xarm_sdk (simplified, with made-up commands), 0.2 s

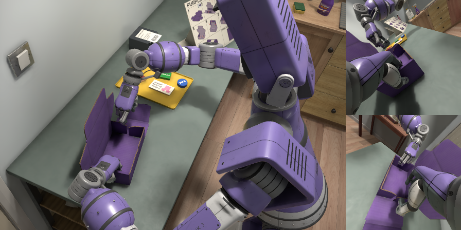R 491 -70 111, 0 -2 -100, 4 100 -2, 30, tips 16 16 107, 16 78 108, 6 44 74, -10 40 66. L 455 141 43, 3 -21 -98, -2 98 -21, 3, tips 18 -38 123, 24 -57 125, 7 -56 123, -10 -44 55. Base. Camera 154 612 994, 16 -64 -75, -94 -33 8
right.set_servo_cartesian([491.1, -69.8, 111.3, -179.0, 0.3, 177.5])
right.set_gripper_position(262)
right.move_thumb(16.0, 16.2, 106.9)
right.move_index(15.8, 77.9, 107.9)
right.move_middle(6.2, 43.5, 74.2)
right.move_ring(-10.0, 40.3, 66.2)
left.set_servo_cartesian([454.5, 140.6, 43.4, -167.7, 1.3, -178.3])
left.set_gripper_position(31)
left.move_thumb(17.6, -38.1, 122.7)
left.move_index(24.2, -57.3, 125.0)
left.move_middle(7.0, -56.0, 123.1)
left.move_ring(-10.5, -43.9, 55.4)
base.move(0.0, 0.0, 0.0)

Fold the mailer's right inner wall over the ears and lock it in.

right.set_servo_cartesian([500.0, -119.7, 124.1, -186.3, -0.1, 174.3])
right.move_thumb(15.0, 16.5, 107.3)
right.move_index(15.4, 78.0, 107.9)
right.move_middle(6.5, 43.5, 73.7)
right.move_ring(-10.0, 40.6, 65.9)
left.set_servo_cartesian([451.7, 140.2, 28.5, -168.1, -0.2, -178.4])
left.set_gripper_position(1)
left.move_thumb(18.9, -64.7, 110.4)
left.move_index(21.2, -43.1, 119.2)
left.move_middle(5.2, -46.7, 118.2)
left.move_ring(-10.4, -43.5, 56.1)
base.move(0.0, -0.1, 0.0)
